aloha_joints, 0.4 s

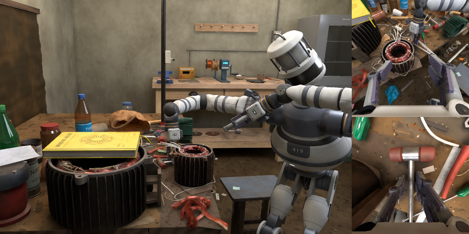R joints 143 93 64 103 97 84 41, 357 -455 23, 9 16 -98, -51 -84 -19, 25. L joints 141 16 91 114 -87 -39 -151, 334 -177 236, 14 -78 -62, -98 -17 0, 84. Torso joints 350. Camera 1278 365 532, -73 -64 -24, -66 75 1
[2.464, 0.274, 1.596, 1.982, -1.519, -0.687, -2.643, 0.70, 2.497, 1.624, 1.111, 1.796, 1.696, 1.460, 0.711, 0.21, 0.350]

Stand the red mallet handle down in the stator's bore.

[2.464, 0.274, 1.596, 1.982, -1.519, -0.687, -2.643, 0.70, 2.497, 1.624, 1.111, 1.796, 1.696, 1.460, 0.711, 0.00, 0.350]
